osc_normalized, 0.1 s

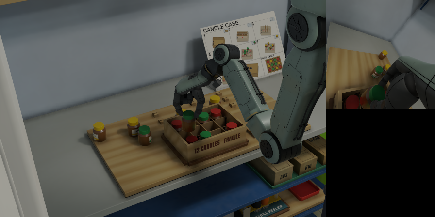R 536 -26 1006, 1 1 -100, 85 52 1, 21, tips 19 28 149, 20 81 150, 8 53 76, -14 51 68. Base. Camera -394 895 1860, 64 -55 -54, -68 -74 -5

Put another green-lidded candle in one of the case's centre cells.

[0.008, -0.085, -0.001, -0.006, 0.000, -0.023, 0.90, 0.000, 0.000, 0.000, 0.000, 0.000, 0.000, 0.000, 0.000, 0.000, 0.000, 0.000, 0.000, 0.000, 0.000, 0.000]
